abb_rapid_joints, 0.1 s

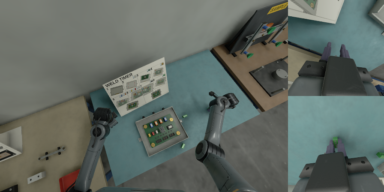R joints 18 5 27 67 41 -85 66, 453 -486 872, 0 0 -100, -72 70 0, 14. L joints -16 5 -10 117 8 -100 -44, 330 209 937, 0 0 -100, -73 -68 0, 32. Torso joints 606. Base. Camera 216 2 1714, 36 1 -93, 3 -100 0
T_ROB_R: MoveAbsJ [18.3,5.3,26.6,67.3,41.1,-84.8,66.4], vmax, fine, tool0;
T_ROB_R: g_MoveTo 14.1;
T_ROB_L: MoveAbsJ [-16.5,4.6,-10.1,116.5,7.8,-99.7,-43.9], vmax, fine, tool0;
T_ROB_L: g_MoveTo 31.7;
Set_torso [606.5];
Set_base [0.0,0.0,0.0];

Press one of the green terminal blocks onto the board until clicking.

T_ROB_R: g_MoveTo 6.9;
Set_base [0.2,-0.1,0.0];
